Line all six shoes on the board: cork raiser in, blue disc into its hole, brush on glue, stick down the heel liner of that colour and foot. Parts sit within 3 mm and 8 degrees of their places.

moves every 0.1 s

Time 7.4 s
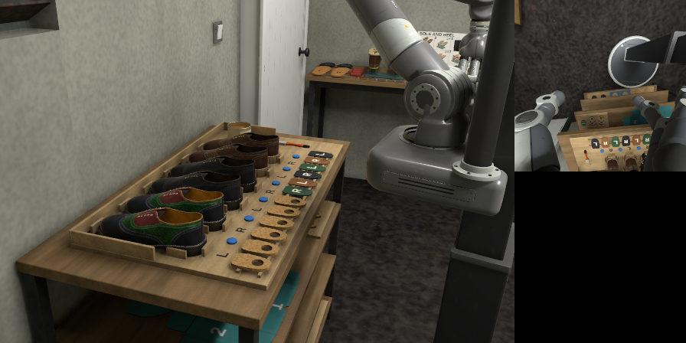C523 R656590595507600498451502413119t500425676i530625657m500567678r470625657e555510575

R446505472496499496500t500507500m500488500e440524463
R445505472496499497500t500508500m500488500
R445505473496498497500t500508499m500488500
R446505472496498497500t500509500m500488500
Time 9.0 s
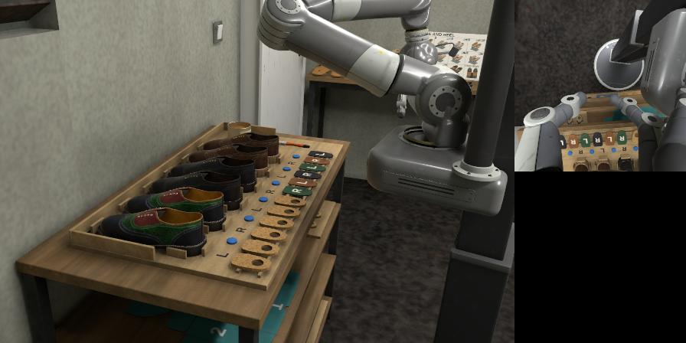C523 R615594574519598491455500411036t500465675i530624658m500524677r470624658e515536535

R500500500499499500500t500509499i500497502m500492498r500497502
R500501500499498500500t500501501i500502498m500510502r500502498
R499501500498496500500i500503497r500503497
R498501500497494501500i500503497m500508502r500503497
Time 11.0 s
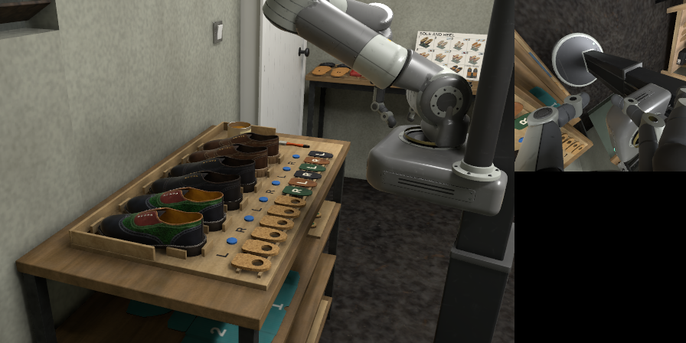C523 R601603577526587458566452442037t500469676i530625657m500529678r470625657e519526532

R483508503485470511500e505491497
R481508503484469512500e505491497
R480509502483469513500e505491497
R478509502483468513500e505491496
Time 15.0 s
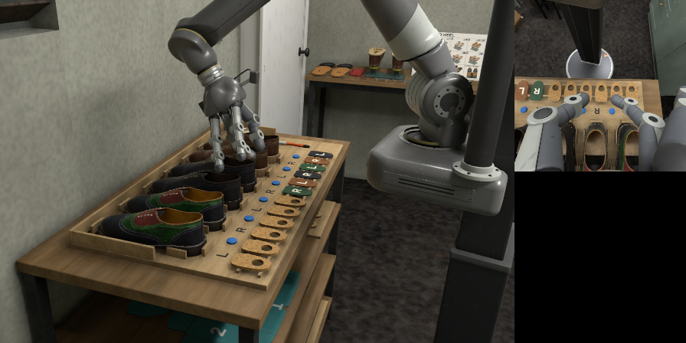C523 R499604517552584482465501406037t500469676i530625657m500529678r470625657e546494517

R499499497499498501500
hold
hold
R500501500
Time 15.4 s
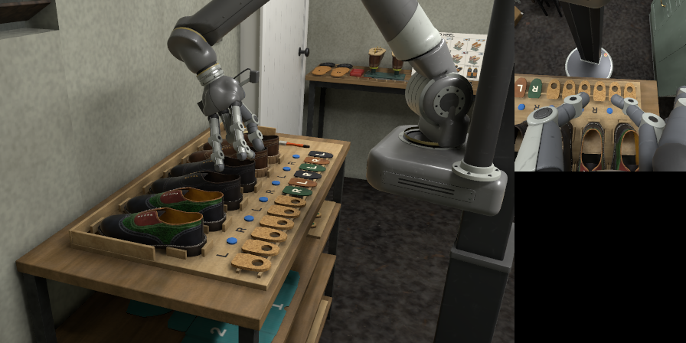C523 R499604516551584482467500406037t500469676i530625657m500529678r470625657e546494517

R499509496
R499520491
R498534484
R498544479500499500500
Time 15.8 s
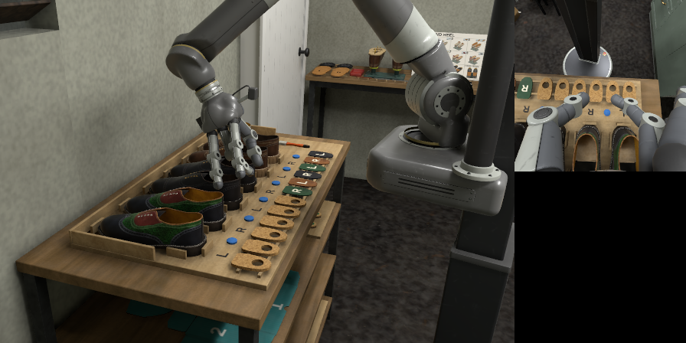C523 R498615511552584482467500406037t500469676i530625657m500529678r470625657e542497516

R498552476e476522486
R498554474
R498549477
R498540482
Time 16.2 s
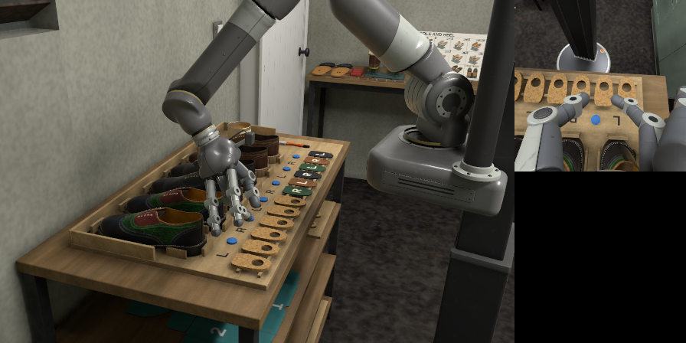C523 R497637501553583483468501405037t500469676i530625657m500529678r470625657e531508511

R498528487
R499516492
R500507497
hold
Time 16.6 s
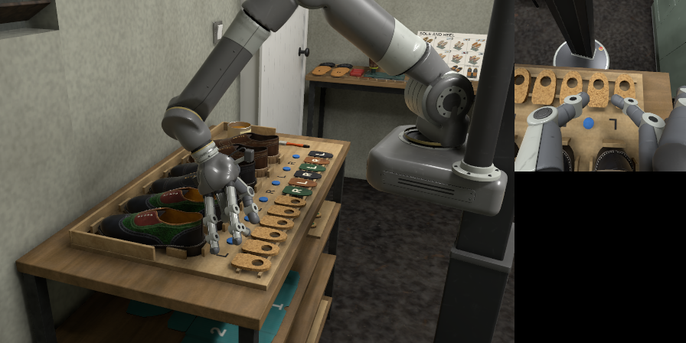C523 R497644498552584483468500405037t500469676i530625657m500529678r470625657e527513509

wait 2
R500500500
hold
R500500500500499500500
hold
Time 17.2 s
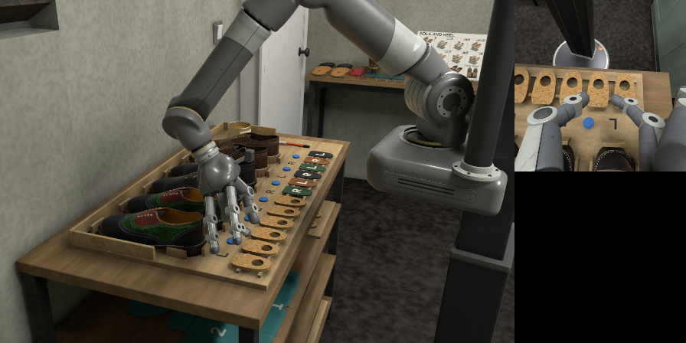C523 R497644498552584483468500405037t500469676i530625657m500529678r470625657e527513509

R500501500
R500510501500501500500
R500519501
R500521501500501500500e491512497
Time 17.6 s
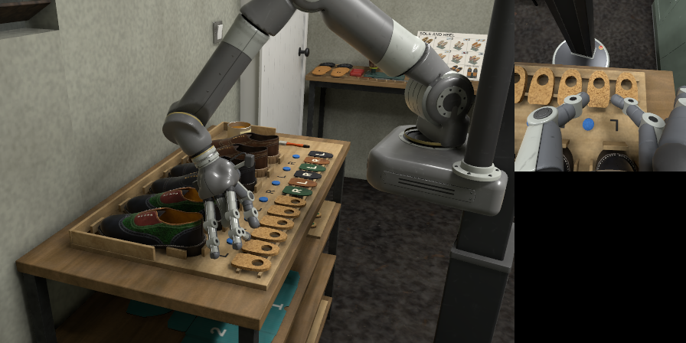C523 R497648498552584482468500405037t500469676i530625657m500529678r470625657e525515509

R499518501
R500512500
R500508500
hold
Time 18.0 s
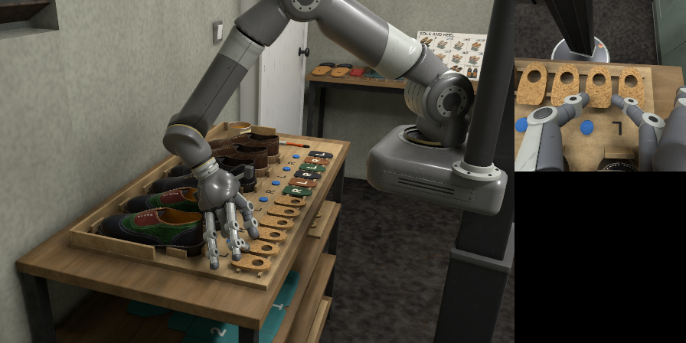C523 R497654498552584482467500406037t500469676i530625657m500529678r470625657e523519508

R500501500
Rt500504500m500496500
hold
Rt500504500m500495500
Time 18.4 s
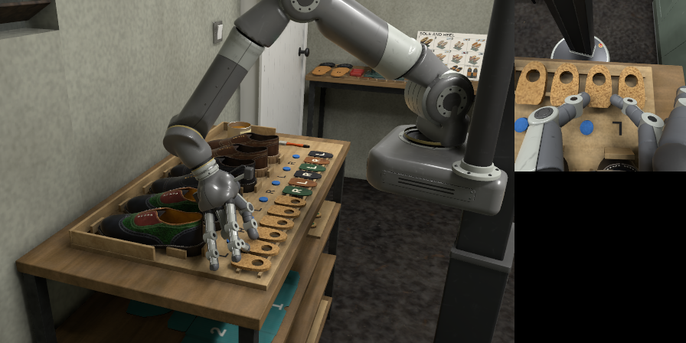C523 R497655498552584482467500406033t500471676i530625657m500527678r470625657e522519508

Rt500504500m500495500
Rt500504500m500496500
Rt500499500m500499500
Rt500501500i500497502m500497499r500497502
Ri500495504r500495505
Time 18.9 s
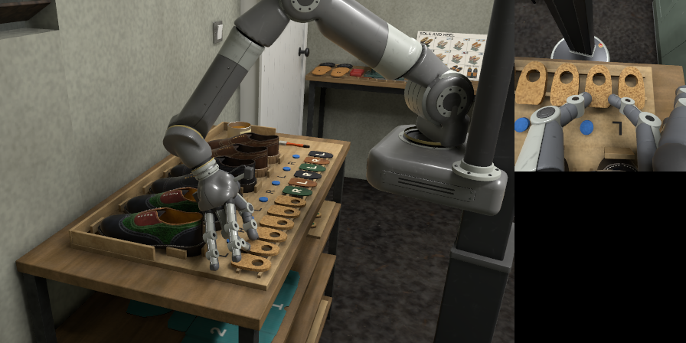C523 R497654498552584482467500406028t500473676i530623658m500524678r470623658e522519508

Ri500494505r500494505
Rr500495505
Ri500496504
R500498500t500502499i500497503r500497502
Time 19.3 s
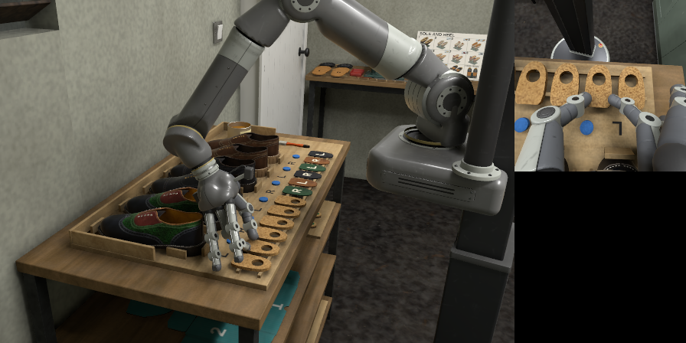C523 R497654498552584482467500406028t500473676i530618663m500524678r470618663e522519508

R500490500500500501500i500496503m500497499r500499500
R498480501500500502500i500500499r500499500
R492473501502500505500i500502499r500497502
R484469501504500509500i500498501r500496503
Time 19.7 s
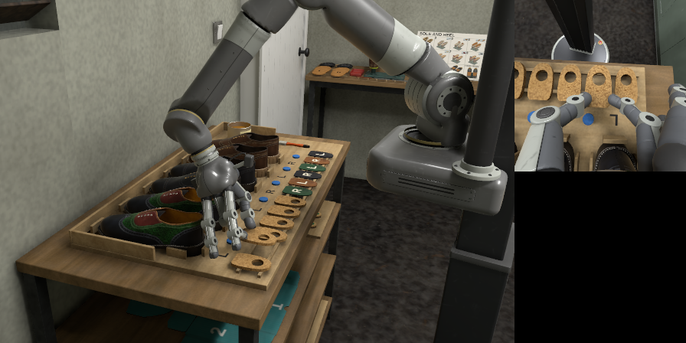C523 R494645498546587484467500406028t500473676i530617663m500524678r470615664e527513508

R475464501505500515500i500496503
R470460501506500519500
R467458502507500521500e536468489
R465458502508500521500
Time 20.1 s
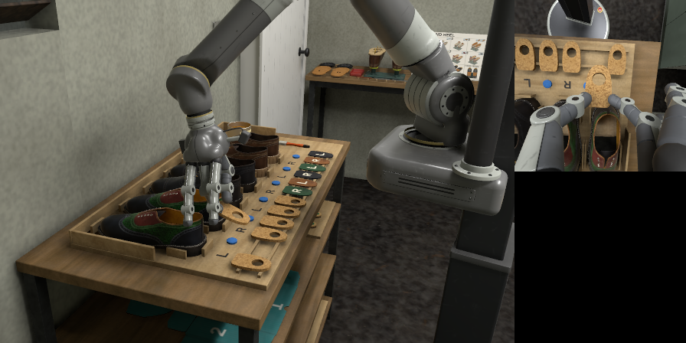C523 R480628499520598493467499406028t500473676i530613666m500524678r470613666e540499505

R464463501508500522500
R462470502508499524500
R465485502508499522500
R470498501507500519500
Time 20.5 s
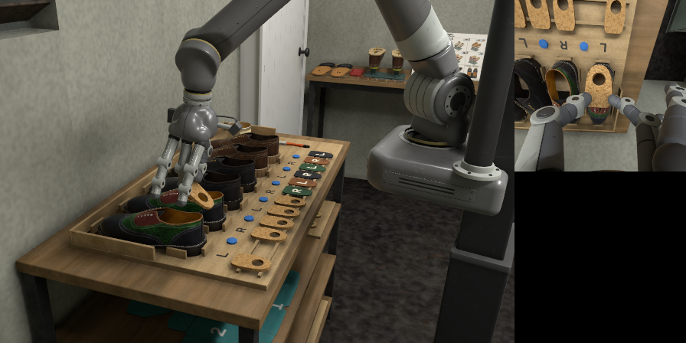C523 R463618500487599504467500406028t500473676i530612667m500524678r470612666e552491502

R477504500505500514500
R487504501504500509500
R495503501502500505500
hold
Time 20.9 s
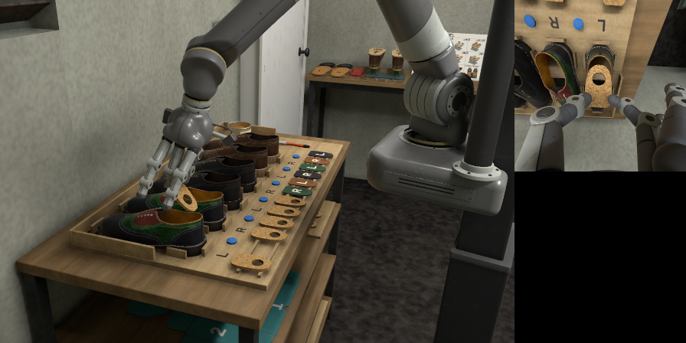C523 R458619501476597509467500406028t500473676i530612667m500524678r470612666e553492498

hold
R500500501
hold
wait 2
R499509500500500499500
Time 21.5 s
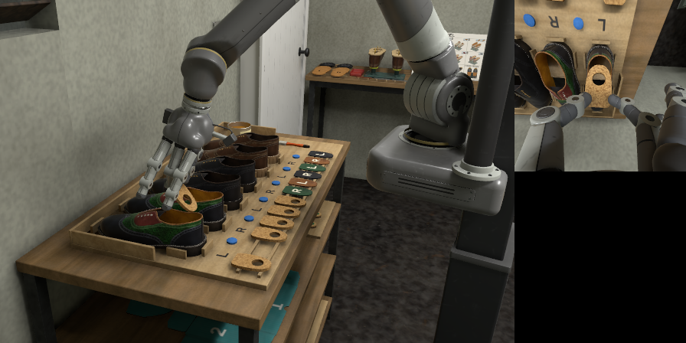C523 R458619501476597509467500406028t500473676i530612667m500524678r470612666e553492498

R499519500499500497500
R500526500
R501527500499501498500
R504523499
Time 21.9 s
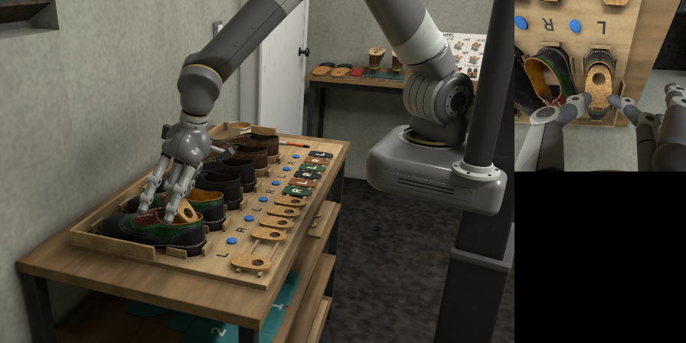C523 R458629501479598508466500406028t500473676i530612667m500524678r470612666e546496498

R503518499500500500500
R503514499
R503510499
R502507500
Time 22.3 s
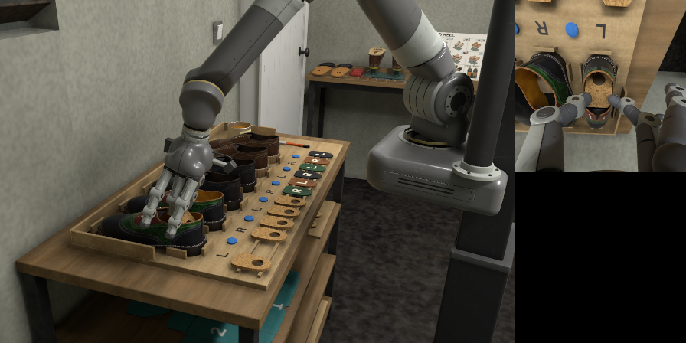C523 R459636500479598508466500406028t500473676i530612667m500524678r470612666e543499497

R502504500
R501502500
hold
Rt500501499i500503498m500498499r500503498
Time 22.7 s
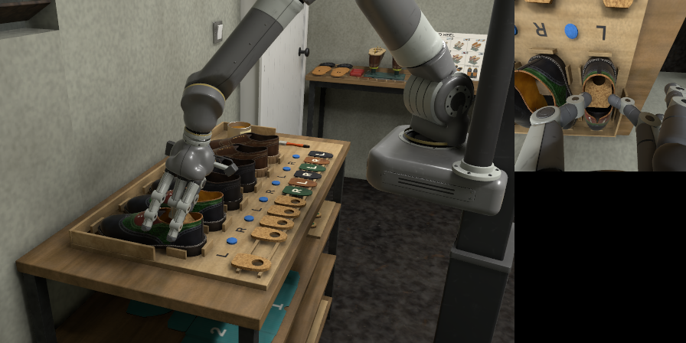C523 R460637500479598508466500406028t500473676i530612667m500524678r470612666e543499497

Rt500499500i500508494m500501500r500508494
Rt500498500i500511491m500503500r500511491
Ri500509492r500509492
Ri500506495r500506495
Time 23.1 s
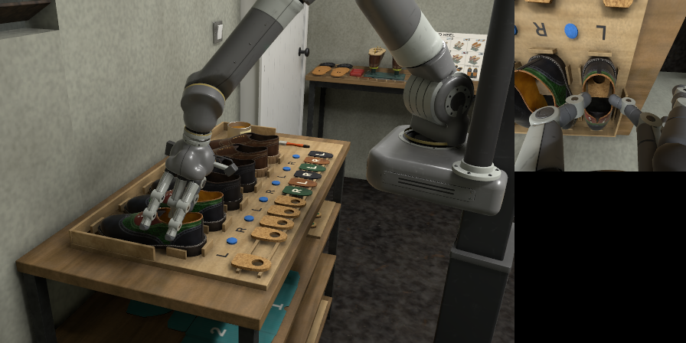C523 R459637500479598508466500406031t500471676i530622659m500526678r470622659e543499497

hold
hold
hold
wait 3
R501489499
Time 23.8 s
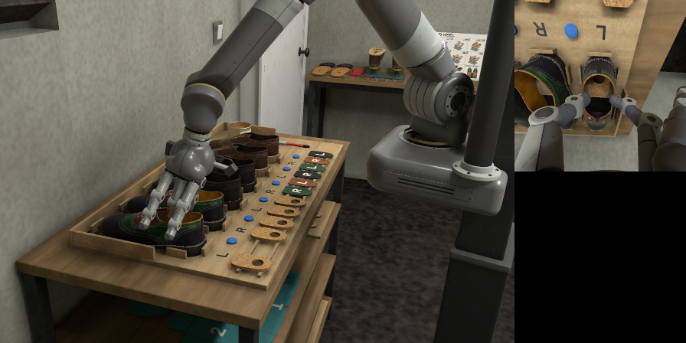C523 R460637500480598508466500406033t500471676i530625657m500527678r470625657e543499497

R503479498499500498500t500497500m500503500e511491501
R513480494497500491500
R522489489495500484500t500498500
R530499484492500477500
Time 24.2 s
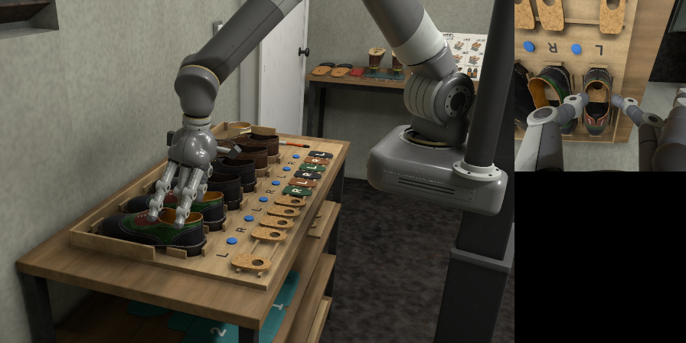C523 R467630496495600502467500406038t500469676i530625657m500529678r470625657e546496499

R537507479490500473500
R538516478490500472500
R537524479490500472500
R533527482491500475500
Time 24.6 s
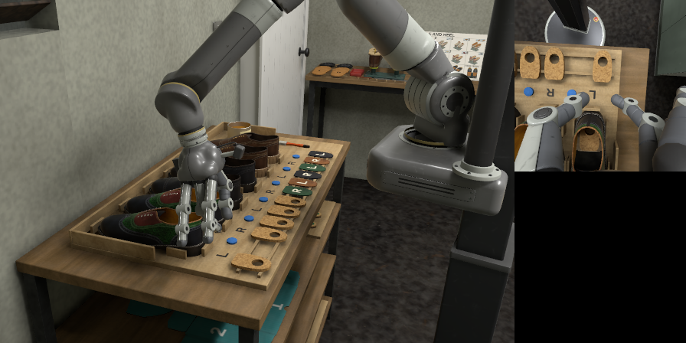C523 R484637487535593488467500406038t500469676i530625657m500530678r470625657e535505502

R527526485493500480500e471533501
R520519490495500486500e480525499
R512511494497500491500
R505505497498500496500
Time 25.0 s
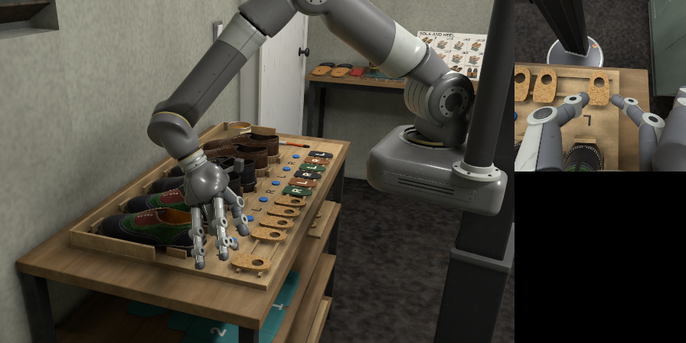C523 R491644482551584483468500405038t500469676i530625657m500530678r470625657e526515503

hold
hold
hold
hold
R500510501
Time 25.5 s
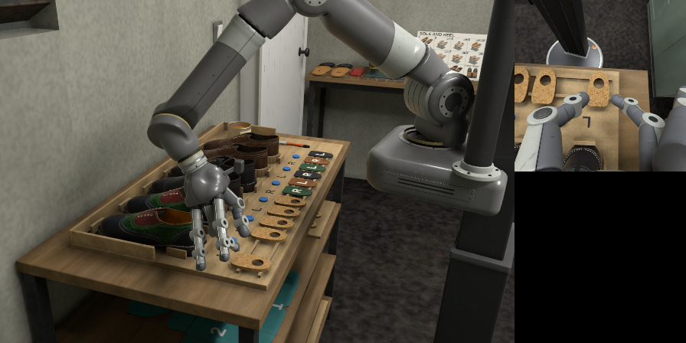C523 R491644482551584482468500405038t500469676i530625657m500530678r470625657e525516503

R501520501500501499500
R501522500
R500517500
R500512500500500501500
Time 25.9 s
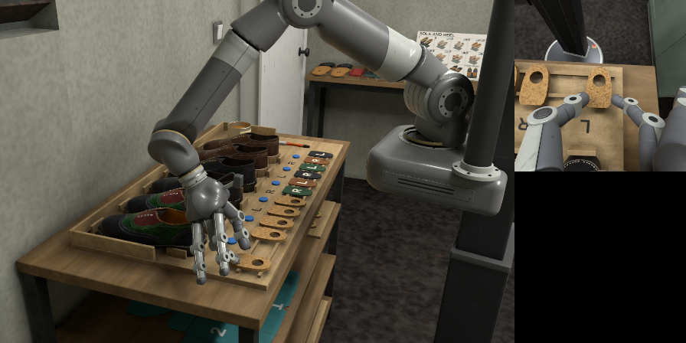C523 R491653482552583482467500406038t500469676i530625657m500530678r470625657e522522503

R500507500
R500504500
hold
hold
Rt500504500m500496500
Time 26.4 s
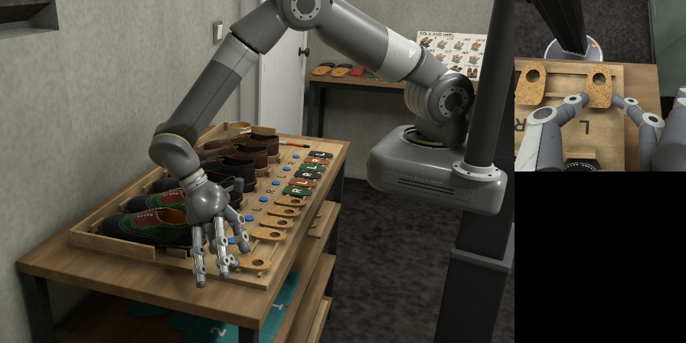C523 R491655482551584482467500406038t500469676i530625657m500530678r470625657e521523503

Rt500505500m500495500
Rm500495500
Rt500505500m500495500
Rt500505500m500495500
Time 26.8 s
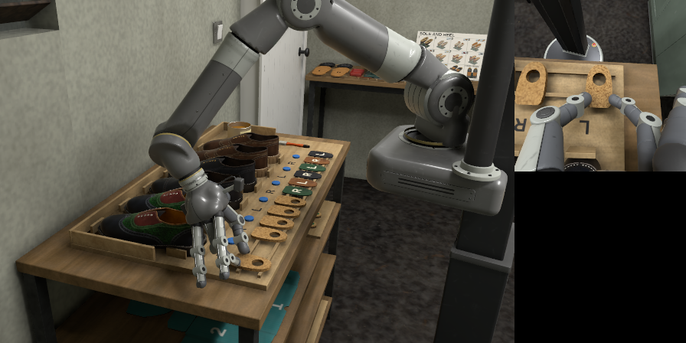C523 R491655482551584482467500406028t500473676i530625657m500525678r470625657e521523503

Rt500500501m500499500
Rt500501499i500497502m500497498r500497503
Ri500496504r500494505
Ri500494505m500497499
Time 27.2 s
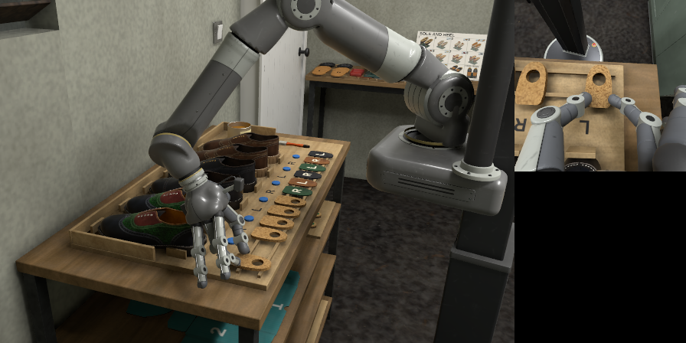C523 R491655482551584482467500406028t500473676i530622659m500524678r470621660e521523503

Ri500494505
Ri500496503r500496503
R500498500i500496503m500496499
R500490501t500503500i500497502r500496503
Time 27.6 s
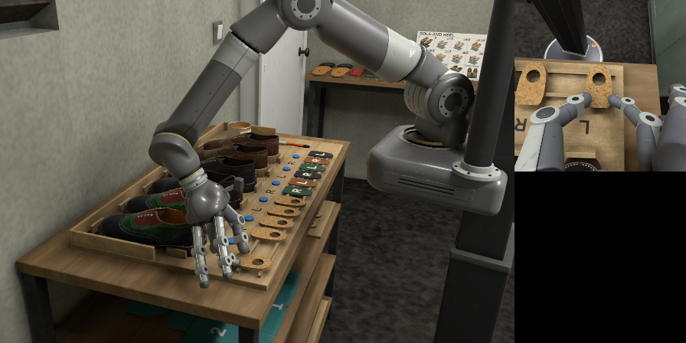C523 R491654482551584482467500406028t500473676i530616664m500524678r470617663e521523503

R499481503500500501500i500496503r500496503
R496475510502500505500
R491473519503500509500r500497502
R487471529505500514500
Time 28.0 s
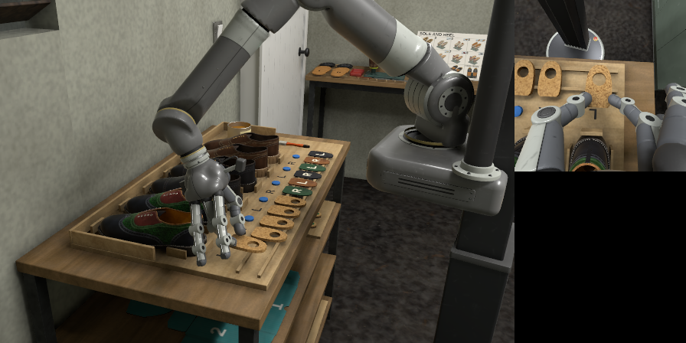C523 R488643489543589485467500406028t500473676i530613666m500524678r470613666e527513505

R484468537506500517500e533462504
R483466539507500519500
R482466539507500519500
R481466541507500519500
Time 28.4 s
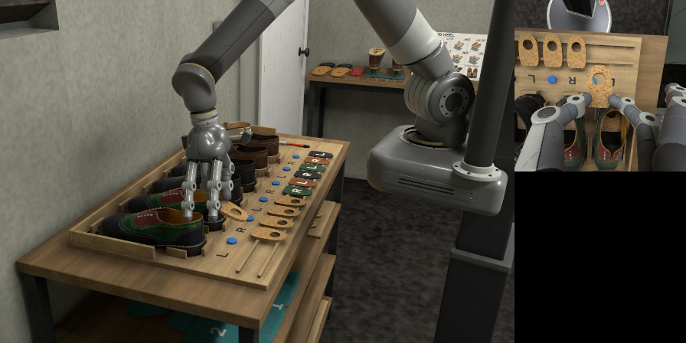C523 R481630504519598493466499406028t500473676i530613666m500524678r470612667e542498507

R482467541508499519500
R483469540508500519500
R483474538507500519500
R485486532506500516500
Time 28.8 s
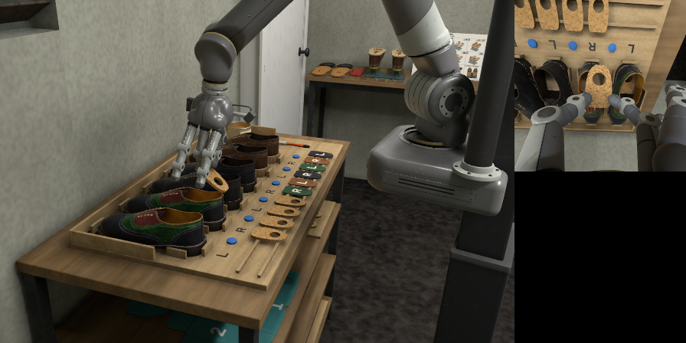C523 R472616523487599504467500406028t500473676i530613666m500524678r470612667e557487511

R488499525505500513500
R492507516503500509500
R496509510502500505500
R498506505
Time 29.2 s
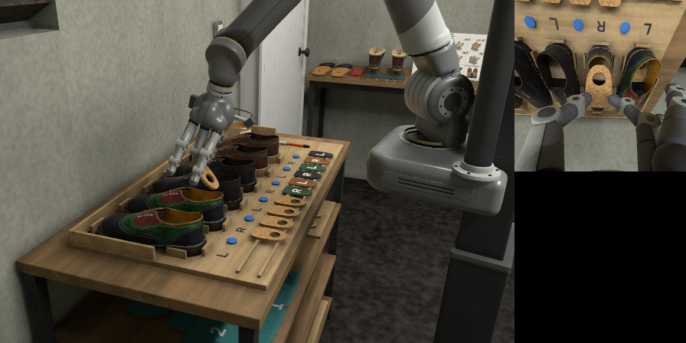C523 R469619530476597508467500406028t500473676i530613666m500524678r470612667e558486513

hold
hold
hold
hold
R500510500
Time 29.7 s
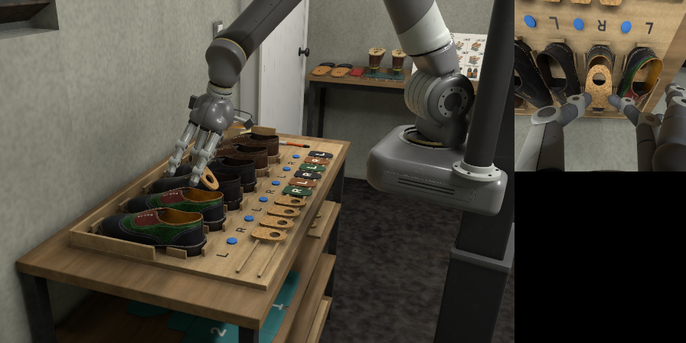C523 R468619530476597508467500406028t500473676i530613666m500524678r470612667e558487513

R500520500
R501527500499501500500
R502527499
R503524499
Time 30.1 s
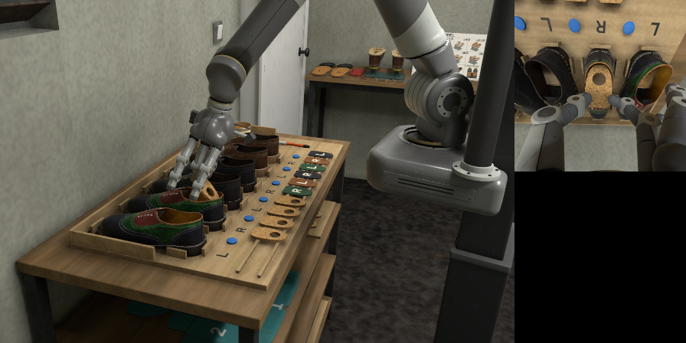C523 R469629530476597508466499406028t500473676i530613666m500524678r470612667e552490513

R504519499
R503513499
R503509499
R502506499
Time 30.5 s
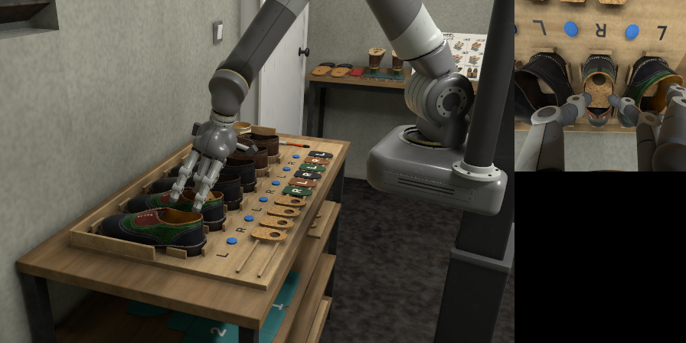C523 R470636530476597508466499406028t500473676i530613666m500524678r470612667e548493513

R501504500
R500502500
Ri500499501
Rt500501499i500502498m500498499r500503498
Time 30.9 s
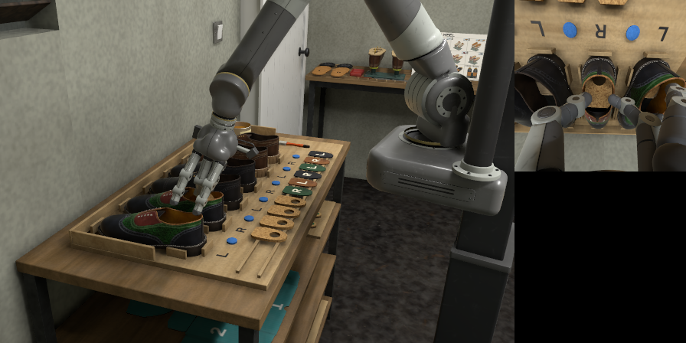C523 R470637529476597508466499406028t500473676i530613666m500524678r470612667e547493513

Rt500499500i500508494m500501500r500509494
Rt500498500i500511491m500503500r500512491
Rt500497500i500510492
Rt500498500
